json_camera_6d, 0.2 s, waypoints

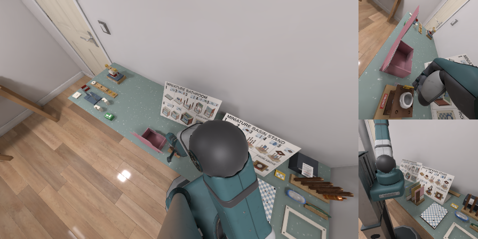R -47 150 782, 5 43 90, -57 -73 38, 0, tips 22 44 80, 17 48 125, 6 43 74. Base. Head 61 62. Camera 900, 0 -46 -89
{"arm": {"position": [-0.047, 0.150, 0.782], "rotation": [-0.820, 0.533, -0.209, -0.570, -0.727, 0.384], "gripper": 0.000, "thumb": [0.022, 0.044, 0.080], "index": [0.017, 0.048, 0.125], "middle": [0.006, 0.043, 0.074]}, "base": [0.000, 0.000, 0.000], "head": [1.064, 1.090]}

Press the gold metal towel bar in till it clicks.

{"arm": {"position": [-0.047, 0.155, 0.790], "rotation": [-0.820, 0.533, -0.210, -0.570, -0.726, 0.383], "gripper": 0.000, "thumb": [0.021, 0.044, 0.080], "index": [0.017, 0.048, 0.124], "middle": [0.006, 0.043, 0.075]}, "base": [0.000, 0.000, 0.000], "head": [1.063, 1.090]}
